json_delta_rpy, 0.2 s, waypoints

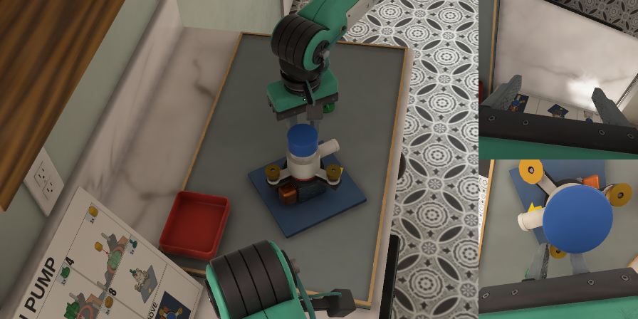R 551 -277 112, -1 0 -100, 90 44 0, 30. L 574 184 210, 0 0 -100, 0 100 0, 110. Base. Camera 495 464 980, 15 -60 -78, -99 -11 -10

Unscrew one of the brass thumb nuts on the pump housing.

{"right": {"position": {"x": 0.1, "y": -0.5, "z": 0.0}, "rotation": {"roll": 0.0, "pitch": 0.1, "yaw": -30.0}}, "left": {"position": {"x": -0.3, "y": -0.1, "z": -0.5}}, "base": {"forward": -0.1, "left": 0.0, "turn_left": 0.0}}
